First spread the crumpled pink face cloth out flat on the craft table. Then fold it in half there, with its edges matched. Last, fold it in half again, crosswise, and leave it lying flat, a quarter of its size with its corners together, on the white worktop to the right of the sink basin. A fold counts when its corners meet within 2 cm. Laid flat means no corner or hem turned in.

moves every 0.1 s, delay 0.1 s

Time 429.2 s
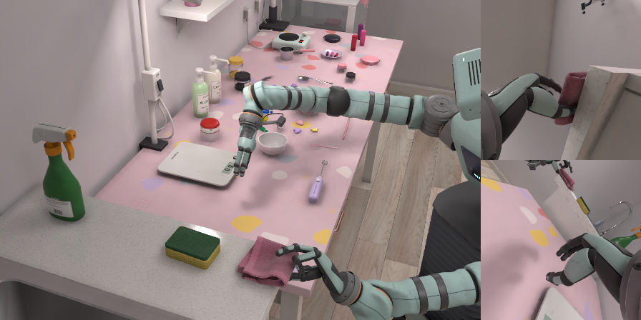C534 R504710550486597482473479406037t512515604i518564605m503564605e576691616 L523685434401506484509597477018t520477606i518431606m505462553e640696447

L498495505499498485500e502487498
L497495505499498485500t498502501e499487502
L496496505500498485500t494501500
L495497506500499485500t493501500
L494498508500500485500t494500500
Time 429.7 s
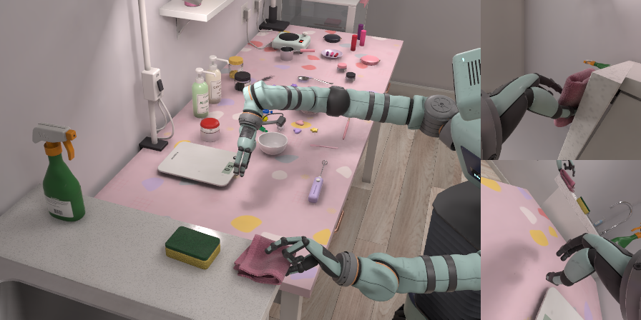C534 R504710550486597482473479406037t512515604i518564605m503564605e576691616 L519685436409536480540589477020t517479606i518431606m505462553e642686446

L493498509500499485500
L493500508500498487500t498500500
L494499507500499490500
L498496505t504502500
L502495503501500498500t504502500
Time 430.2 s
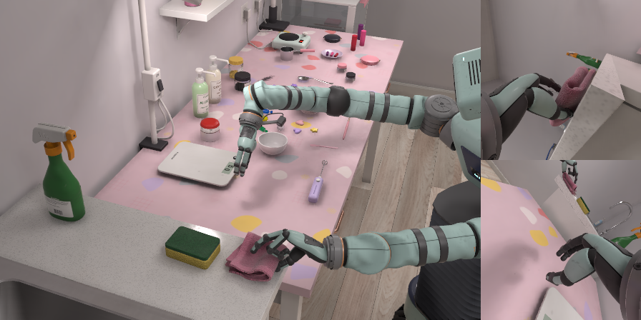C534 R505710550486597482473479406037t512515604i518564605m503564605e576691616 L514686439419555479559577477018t511477606i518431606m505462553e635677457

Lt502501500
Lt499500500
Lt498500500
Lt498500500
L508500500
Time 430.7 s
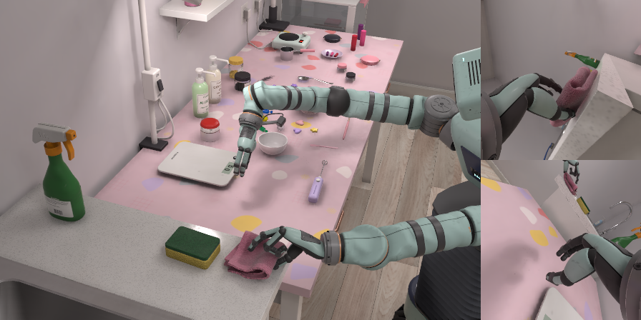C534 R504710550486597482473479406037t512515604i518564605m503564605e576691616 L514685439421557479561576478021t513480606i518431606m505462553e634675460

L516500496499500498500
L522498494499500497500
L523497495499500496500
L520500497498500496500
L512501500
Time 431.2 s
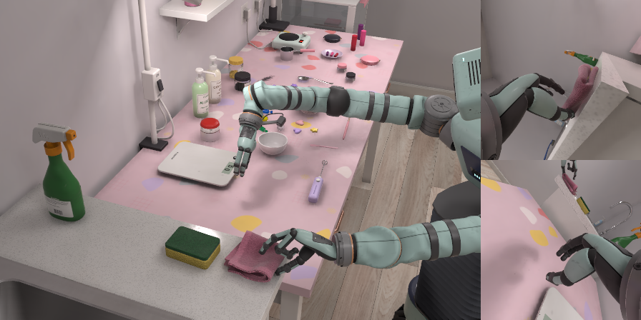C534 R504710550486597482473479406037t512515604i518564605m503564605e576691617 L521684436423560478564573476021t513480606i518431606m505462553e643670450

L506501501500500499500
hold
hold
hold
hold
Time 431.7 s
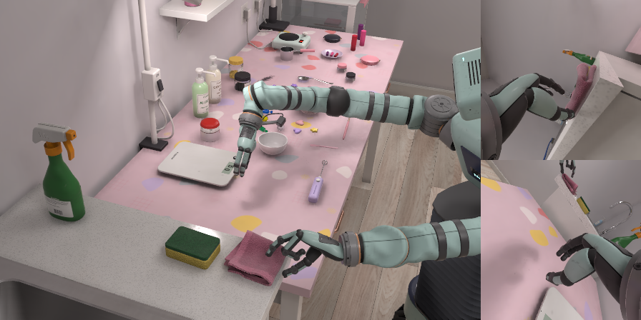C534 R504710550486597482473479406037t512515604i518564605m503564605e576691616 L522685436424561478565572476021t513480606i518431606m505462553e644670449

hold
Le496506502
L503499502e496508500
Le496509500
L502504506
L502503509501498504500
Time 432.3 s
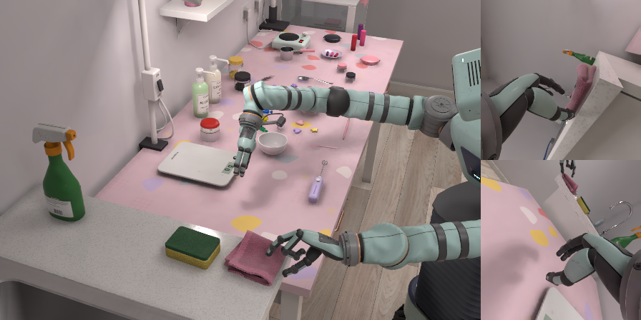C534 R504710550486597482473479406037t512515604i518564605m503564605e576691616 L522685436424561477565572476021t513480606i518431606m505462553e644672448

L505499507500495507500
L507496502500493507500
L508495503500492509500
L509495507500490513500
R502498501 L506495508500490512500
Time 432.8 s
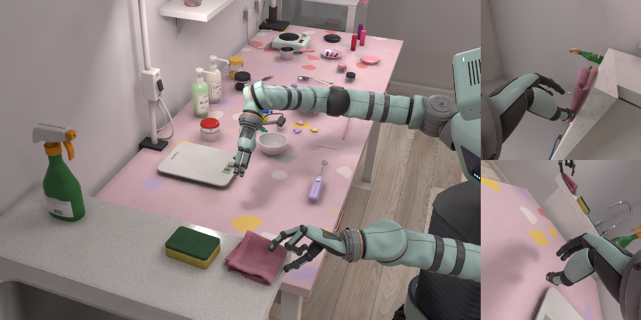C534 R504710550486597482473479406037t512515604i518564605m503564605e576691616 L524684440420551469558580483021t512480606i518431606m505462553e645697442

L500497509500493508500
L496498510500497504500
L494499507
L493498505
L493498504
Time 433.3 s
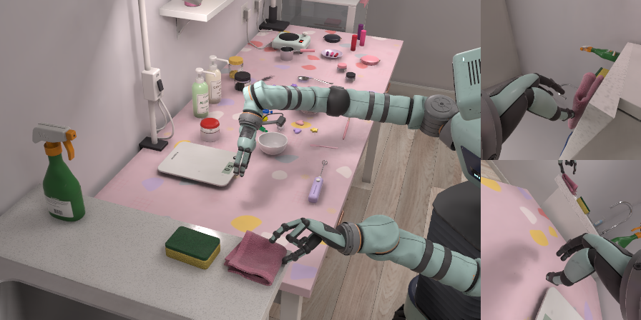C534 R504710550486597482473479406037t512515604i518564605m503564605e576691617 L522683443418543462550586488021t512480606i518431606m505462553e641703447

L494499504
L495498503
L497498503
hold
L501498500
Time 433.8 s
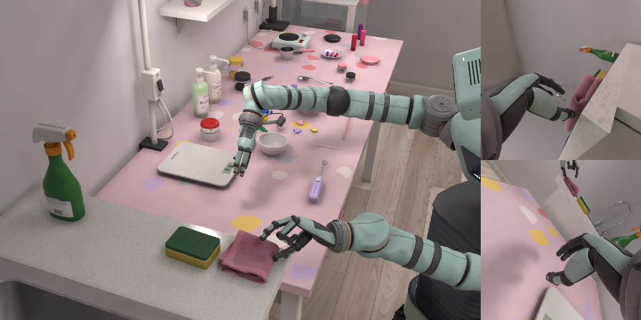C534 R504710551486597482473479406037t512515604i518564605m503564605e576691617 L519683445418543462550585488021t512480606i518431606m505462553e638703450

hold
hold
L503498499500499501500
L507497493500498502500
L510498486500497502500
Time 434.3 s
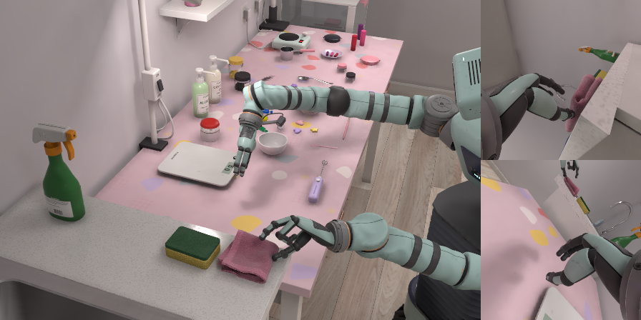C534 R504710550486597482473479406037t512515604i518564605m503564605e576691616 L519683444418542461550586488021t512480606i518431606m505462553e638704450

L505498481
L498498479
L493498484
L492498490
L493498497
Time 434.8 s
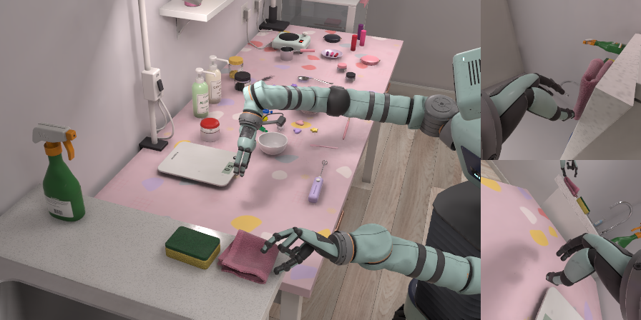C534 R504710550486597482473479406037t512515604i518564605m503564605e576691617 L518683435418541459549587490021t512480606i518431606m505462553e637701451

L495497501
L497496503
L498495504
L498496504
L498496504
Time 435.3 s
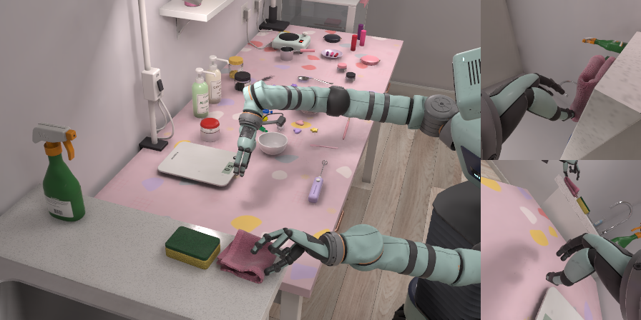C534 R504710550486597482473479406037t512515604i518564605m503564605e576691617 L514682435418541459549587489021t512480606i518431606m505462553e633699456

L500496502
L502497501
hold
L504497500500499500500
hold
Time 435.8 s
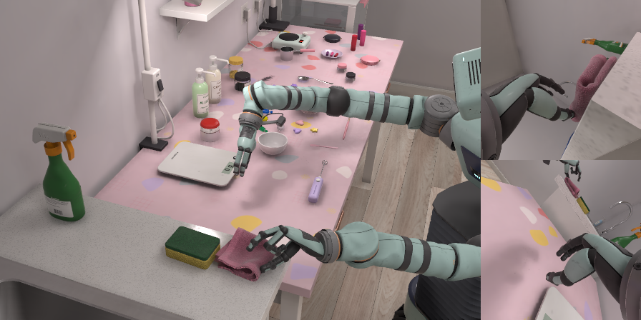C534 R504710550486597482473479406037t512515604i518564605m503564605e576691617 L513682436419541459549587490021t512480606i518431606m505462553e632698458

hold
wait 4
L503497500
hold
hold
L503498501
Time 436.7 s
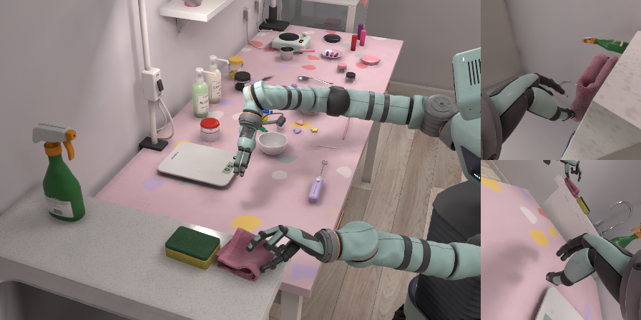C534 R504710550486597482473479406037t512515604i518564605m503564605e576691617 L512682436419541458549586490021t512480606i518431606m505462553e632698458

L502498501
L500498502
L500498502
hold
hold
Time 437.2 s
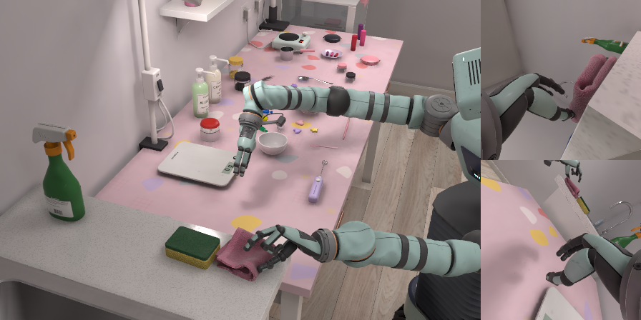C534 R504710550486597482473479406037t512515604i518564605m503564605e576691617 L511682436419541459549586490021t512480606i518431606m505462553e631697461

hold
L513495499
L520491499
L518485505
L511480512
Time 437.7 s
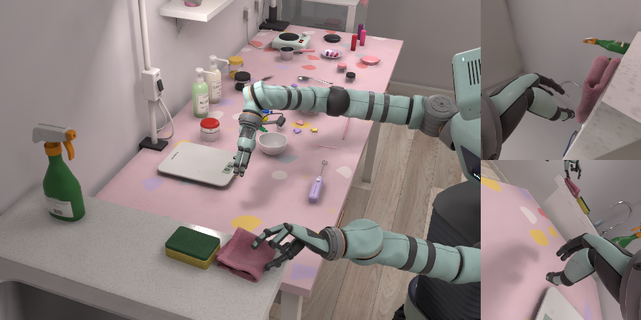C534 R504710550486597482473479406037t512515604i518564605m503564605e576691617 L516679437419541458549587490021t512480606i518431606m505462553e635699453

L503481518500502499500
L495486521499503497500
L490491521500504495500
L487494522500505494500
L487495522500505494500
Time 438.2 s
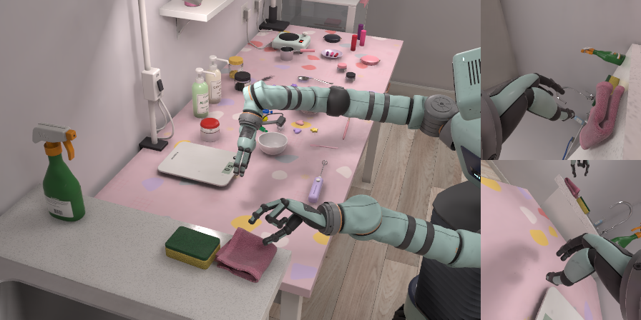C534 R504710550486597482473479406037t512515604i518564605m503564605e576691616 L513673447419546462553584487021t512480606i518431606m505462553e633692456

L489495521500504495500
L493496516500503496500
L496499512500503496500
L500496509e491492530
Le495498517
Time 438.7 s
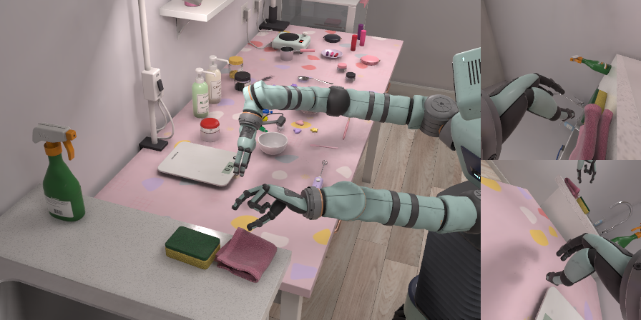C534 R504710550486597482473479406037t512515604i518564605m503564605e576691617 L506672456421552468559579483021t512480606i518431606m505462553e627680472

hold
L506500500
hold
hold
hold
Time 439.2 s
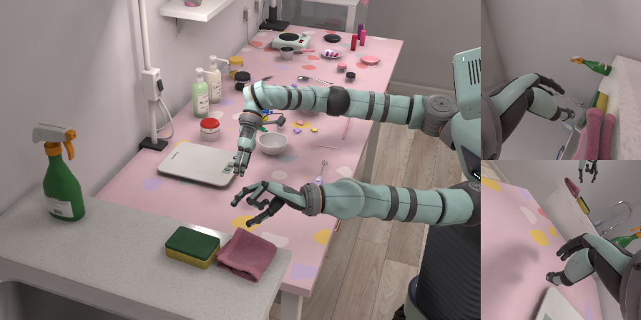C534 R504710551486597482473479406037t512515604i518564605m503564605e576691616 L505671456421553468559579483021t512480606i518431606m505462553e626679477

hold
L505504500499499502500e500509492
L505506500498498504500e501516485
L505505499498498506500e500519488
L505504499498498507500
L505507499498498507500
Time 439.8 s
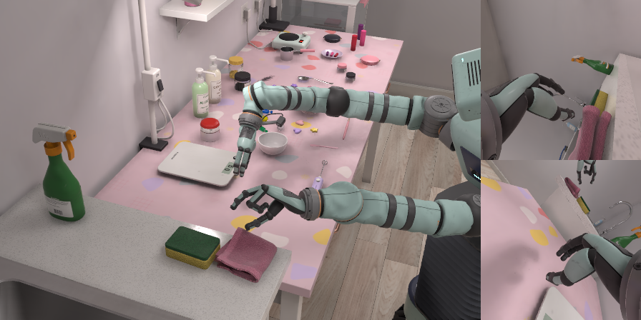C534 R504710550486597482473479406037t512515604i518564605m503564605e576691617 L505673456419548465556581482021t512480606i518431606m505462553e626684472

L505509497498498506500
L504509497
L505508499
L506506500
L505503500
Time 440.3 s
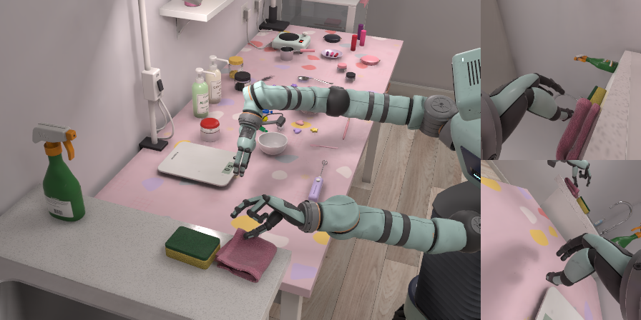C534 R504710550486597482473479406037t512515604i518564605m503564605e576691617 L505678455417541462550585482021t512480606i518431606m505462553e626693471

L505500500
hold
hold
hold
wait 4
L506495501
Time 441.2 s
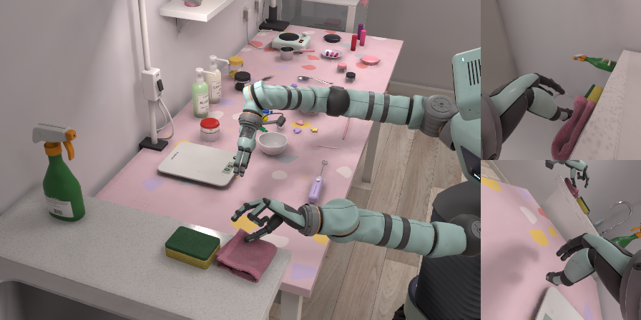C534 R504710551486597482473479406037t512515604i518564605m503564605e576691617 L505680455417541462550585482021t512480606i518431606m505462553e626695470

L506494501
L505495502
L505497504
L505498505
L505498504
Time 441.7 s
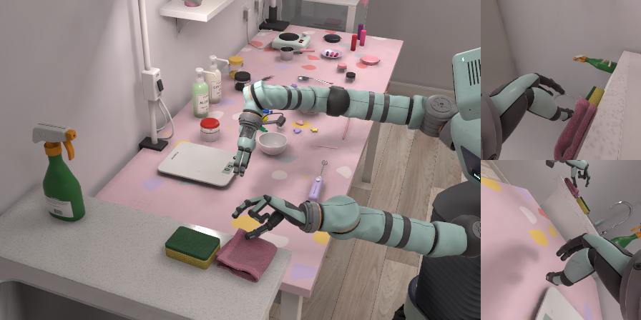C534 R504710551486597482473479406037t512515604i518564605m503564605e576691617 L505679456417541462550585482021t512480606i518431606m505462553e626695470

L505498503
hold
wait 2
Lt503497500i500497500
Lt522488498i501484498m500503514
Lt539471487i502468491m498486543
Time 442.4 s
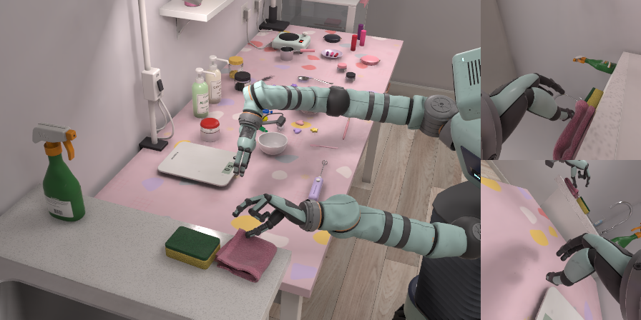C534 R504710550486597482473479406037t512515604i518564605m503564605e576691617 L506679457417541462550585482020t515478606i518428606m505463553e627695469

Lt538456473i503461482m497443549
Lt517449462i503471483m499407516
Lt498460468i502484488
Lt492478482i501492493
Lt494494496i501497498m500492492
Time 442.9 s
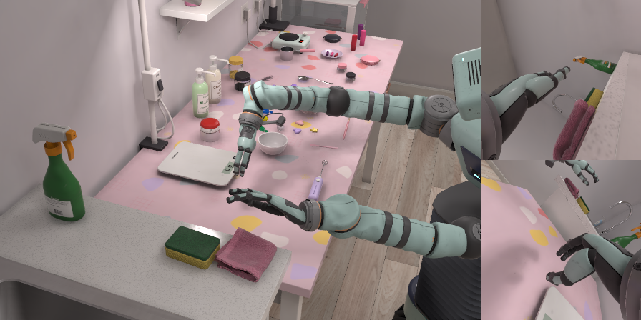C534 R504710551486597482473479406037t512515604i518564605m503564605e576691617 L506679457417541462550585482025t555419566i522385587m504377592e627695469

Lt498503505i501505505m500519512
Lt493509511i502512510m500567513
Lt485513513i502520514m501588480
Lt479514510i501516510m501565451
Lt483508504
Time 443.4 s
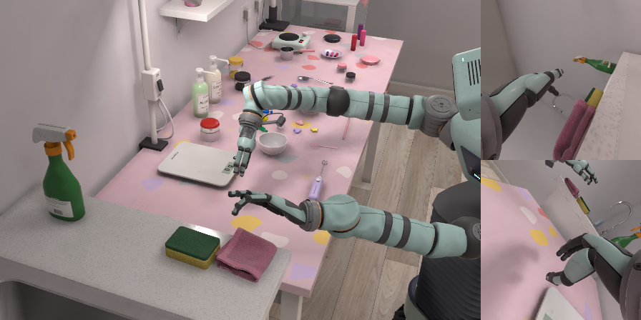C534 R504710550486597482473479406037t512515604i518564605m503564605e576691617 L506679457417541462550585482000t544424575i524395595m504441600e627695469

Lt492504501i500507503
Lt498502499m500500493
hold
L506497500503498498500t500503500
L509498499509496493500
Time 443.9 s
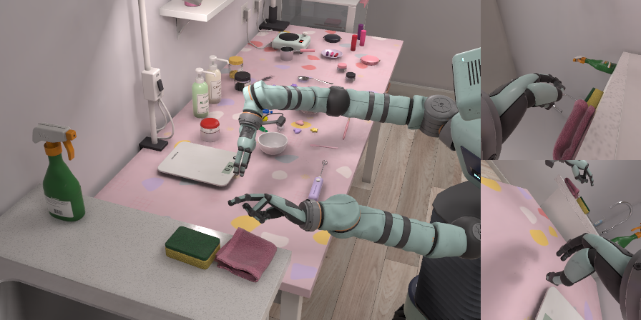C534 R504710550486597482473479406037t512515604i518564605m503564605e576691617 L506679457417541462550585483000t528433578i524408602m505466554e627695469

L511500499513495490500t499501501
L511501499514494489500
L511501500514493489500
L511501500514493488500
L511501499515494488500
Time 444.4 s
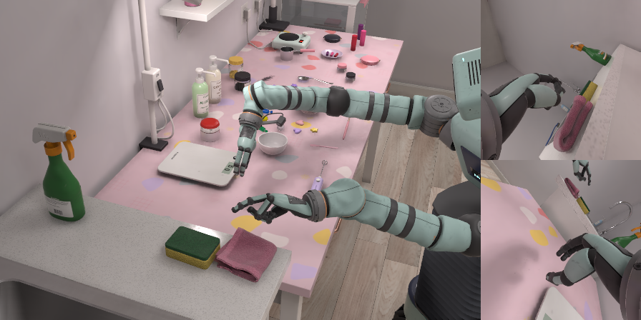C534 R504710550486597482473479406037t512515604i518564605m503564605e576691617 L510680457430562466564576506000t527434579i524408602m505466554e627692468

L511500500515494489500
L511501499514493489500
L511502499513494489500
L510507498510496492500
L507514497
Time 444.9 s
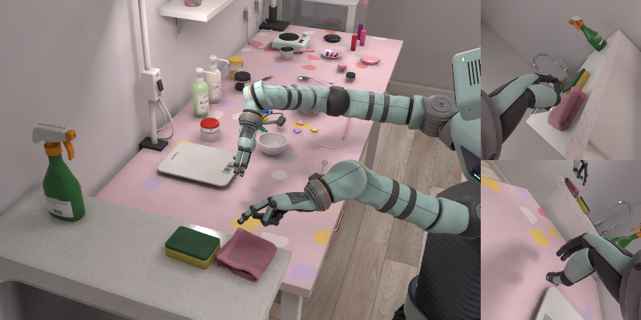C534 R504710551486597482473479406037t512515604i518564605m503564605e576691617 L515683457449583479576555533000t527434579i524408602m505466554e626684474

L504516496501499499500
L503513498
L504507501
hold
hold
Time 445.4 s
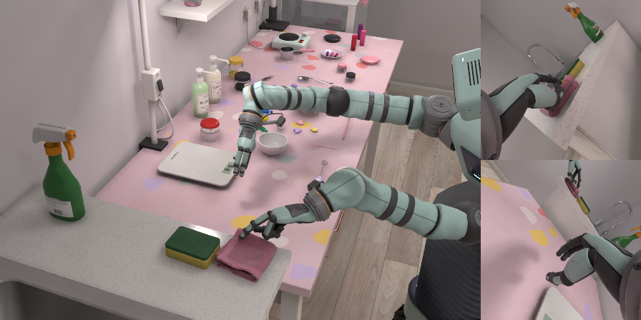C534 R504710550486597482473479406037t512515604i518564605m503564605e576691617 L515690456452586481578551537000t527434579i524408602m505466554e626688472

hold
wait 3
L503499500
hold
L503499500
hold
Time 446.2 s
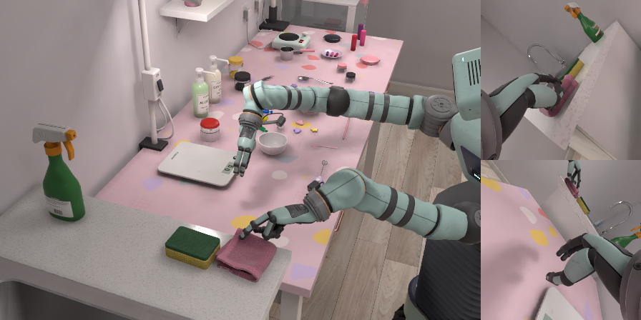C534 R504710550486597482473479406037t512515604i518564605m503564605e576691617 L515690456452586481578551537000t527434579i524408602m505466554e626688473

hold
L504500502
L505500504
L505500505
L504500505
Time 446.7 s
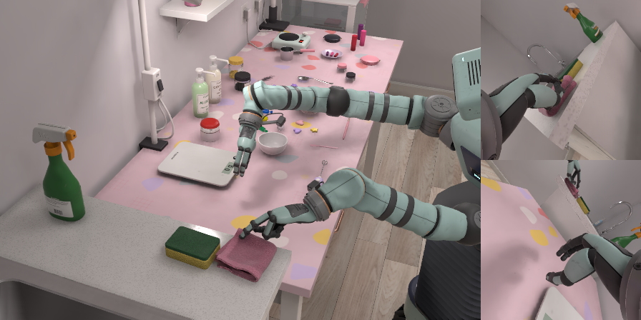C534 R504710550486597482473479406037t512515604i518564605m503564605e576691617 L515691457452586481577551537000t527434579i524408602m505466554e626689472

L504500503
hold
hold
L503497498
L503495496
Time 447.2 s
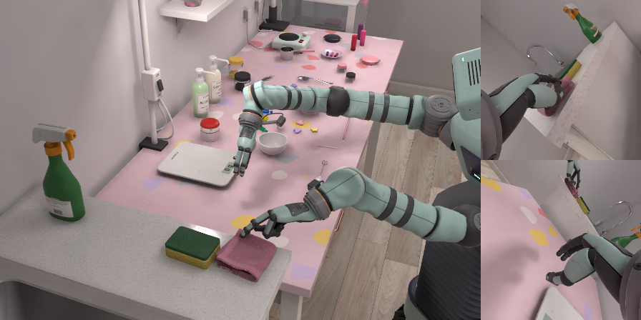C534 R504710550486597482473479406037t512515604i518564605m503564605e576691617 L515691458452586481578551537000t527434579i524408602m505466554e626689472

L504498496
L504503496
L503506497
L503506499
L506503501e501503496
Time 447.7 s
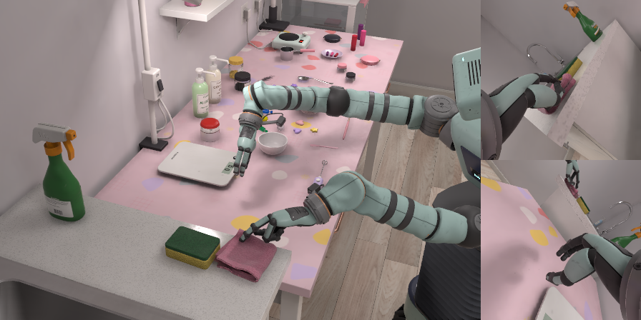C534 R504710550486597482473479406037t512515604i518564605m503564605e576691617 L515693456452586481578551537000t527434579i524408602m505466554e626690471

L508500501
L509499501
L509499501
L507498500
hold
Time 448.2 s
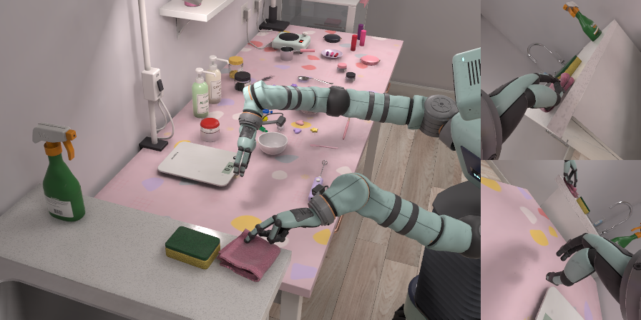C534 R504710550486597482473479406037t512515604i518564605m503564605e576691617 L518693457452586481577551537000t527434579i524407602m505466554e628693467

L503499500
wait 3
L502499500
Li499501501
hold
hold
L508499499
L513499497i500501500
L515499495
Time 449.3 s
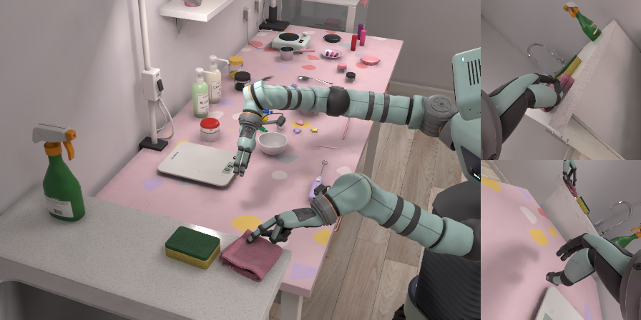C534 R504710551486597482473479406037t512515604i518564605m503564605e576691617 L520693456452586481577551537000t527434579i524408602m505466554e629695464

L514498496
L509493498
L505488501
L505482504
L506478507i500499500
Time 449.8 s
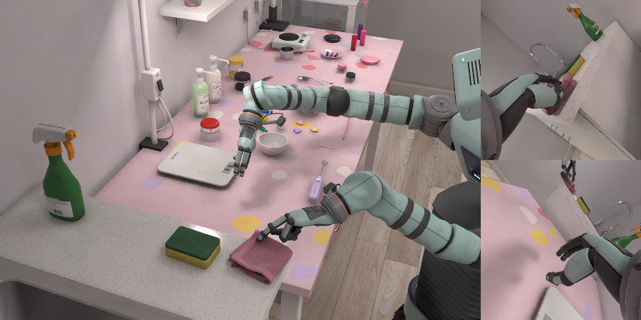C534 R504710550486597482473479406037t512515604i518564605m503564605e576691617 L524689456452586481578551537000t527434579i524408602m505466554e630695461

L509478509
L510481509
L507488505
hold
hold
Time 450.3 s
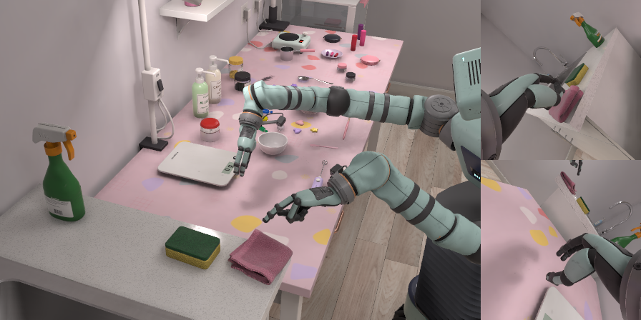C534 R504710551486597482473479406037t512515604i518564605m503564605e576691617 L527682459452586481578551537000t527434579i524407602m505466554e630692462

Lt496502502i494506503
Lt493515514i494513504
Lt493519517i496510503
Lt493518514i499504501
Lt493517510i500502500
Lt494516507
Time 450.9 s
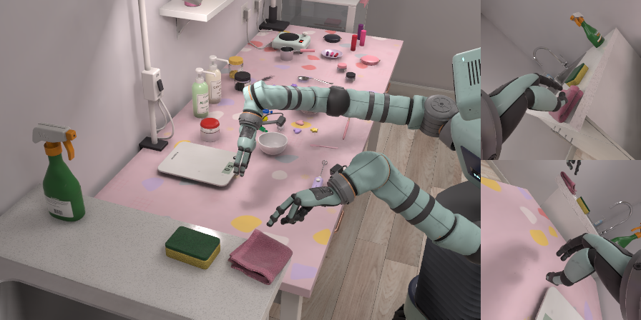C534 R504710550486597482473479406037t512515604i518564605m503564605e576691617 L527682459452586481578551537000t519453596i518417606m505466554e630692462

Lt496512504i500502500
Lt498507502i500503500
hold
Li499503500
Lt499503501i499503500
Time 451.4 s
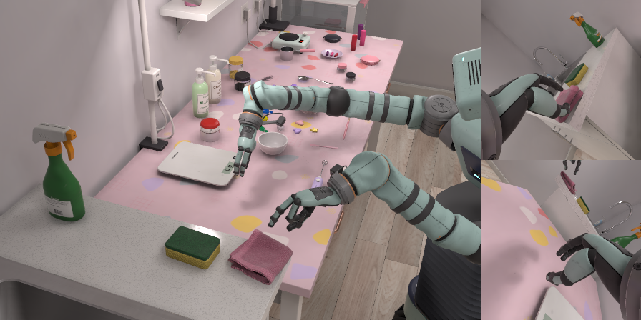C534 R504710550486597482473479406037t512515604i518564605m503564605e576691617 L527682459452586481578551537010t514467602i518422606m505466554e630692462

Lt499504502i500503499
L501498501500499501500t499504502
L497497503497497507500
L492497505493495513500t500501501
L490497506491494515500
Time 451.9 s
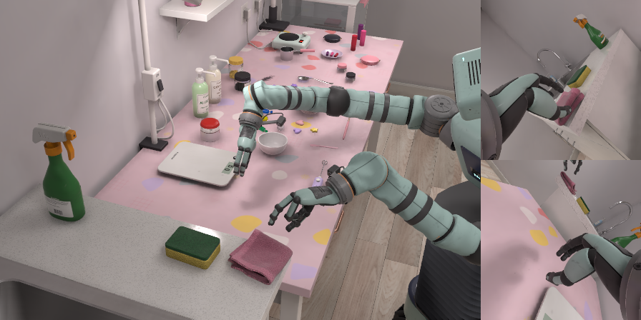C534 R504710550486597482473479406037t512515604i518564605m503564605e576691617 L524681460445579475570561537013t513471604i518426605m505466554e630694463

L489498506491493515500
L488501505491493515500
L488504503490494514500
L490505502491496511500
L493504500493497508500
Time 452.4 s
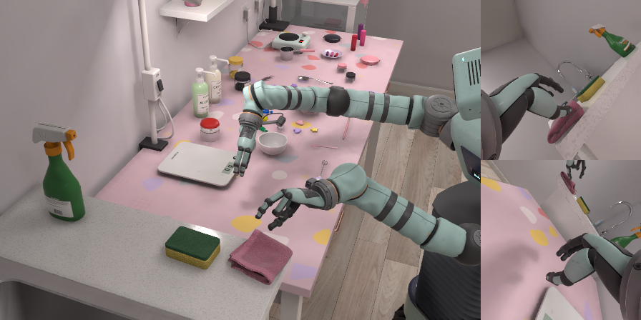C534 R504710551486597482473479406037t512515604i518564605m503564605e576691616 L517682462432559457549581532013t513471605i518425605m505466554e627698467

L498502500
L501500500499499502500
hold
L503498499500500500500
hold
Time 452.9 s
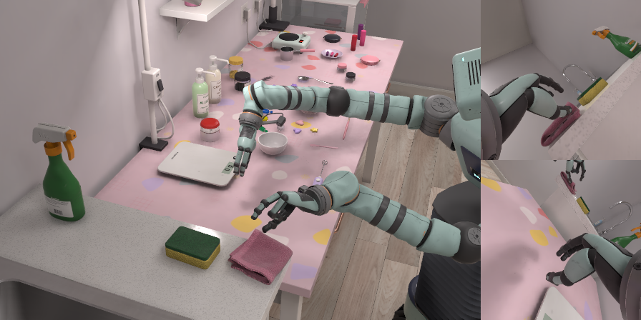C534 R504710551486597482473479406037t512515604i518564605m503564605e576691617 L515683462430553452544585529013t513471605i518425605m505466554e626700470

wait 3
L502498499
hold
hold
L501501497
L500503495
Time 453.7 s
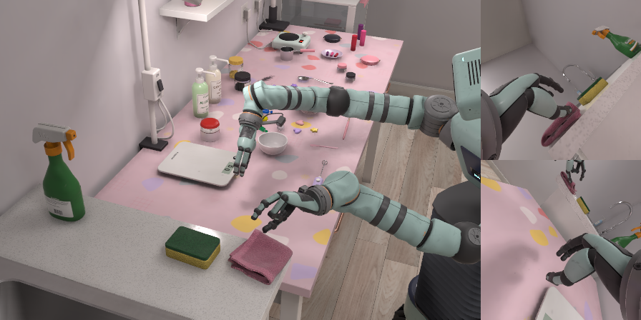C534 R504710551486597482473479406037t512515604i518564605m503564605e576691617 L515683462430553452544585529013t513471605i518425605m505466554e626700470

L499502494
L498500492
L497498491
L498497492
L498498493
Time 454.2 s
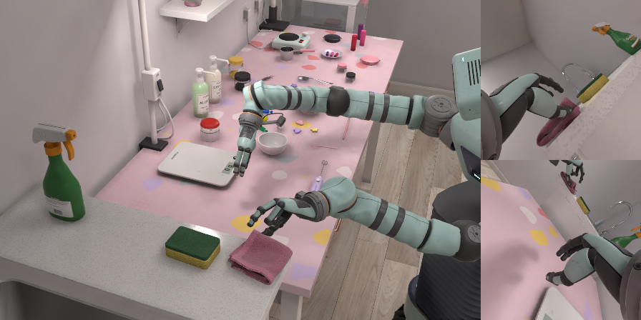C534 R504710550486597482473479406037t512515604i518564605m503564605e576691617 L513684457430553452544585529013t513471605i518425605m505466554e626698471

L498498494
L499498495
L501498495
L502498497
hold
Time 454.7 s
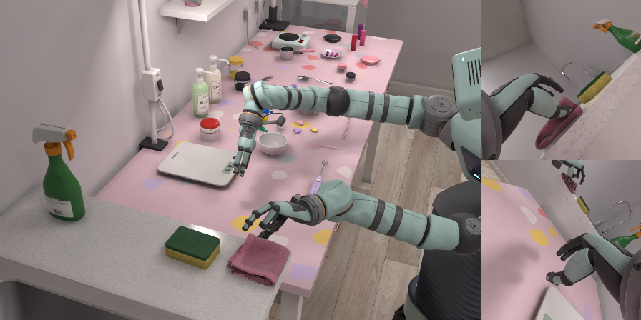C534 R504710551486597482473479406037t512515604i518564605m503564605e576691617 L511684454430553452544585529013t513471605i518425605m505466554e625696473

hold
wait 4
L504498500
hold
hold
L503498499507499500500
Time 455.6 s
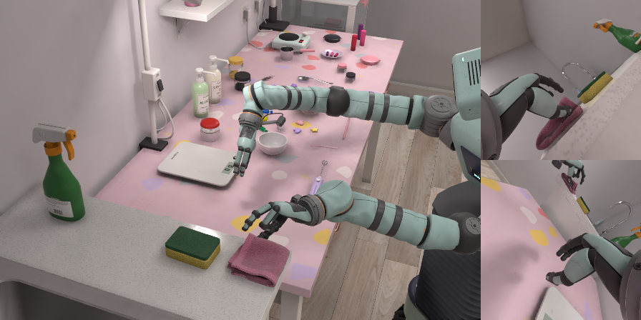C534 R504710550486597482473479406037t512515604i518564605m503564605e576691617 L511684454430553452544585529013t513471605i518425605m505466554e625696473

L503498498513498500500
L503498499515498500500
L504498499515498501500
L504498498514498501500
L504498498512498500500
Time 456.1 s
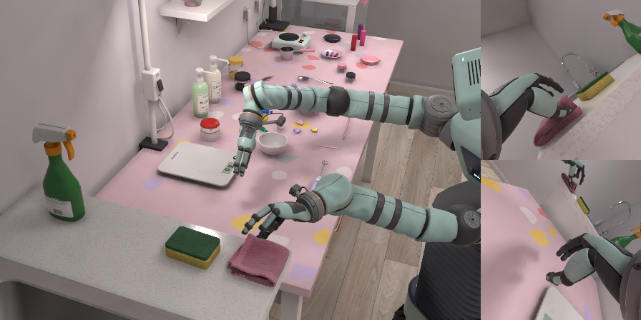C534 R504710551486597482473479406037t512515604i518564605m503564605e576691617 L510684454431562463542577548013t513471605i518425605m505466554e624693476

L504498499507499500500
hold
hold
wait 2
L505498500
hold
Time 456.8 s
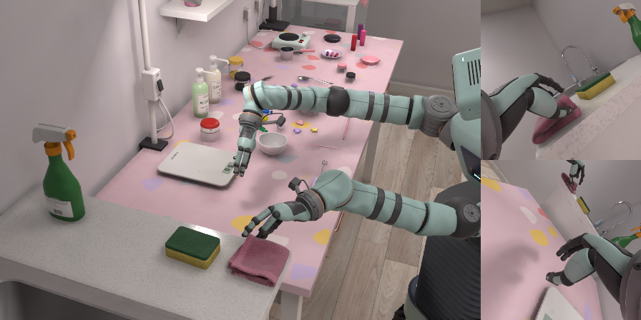C534 R504710550486597482473479406037t512515604i518564605m503564605e576691617 L510684454431565469541571557013t513471605i518425605m505466554e624690479

L505498499
hold
hold
hold
Li500511500
Li501506502
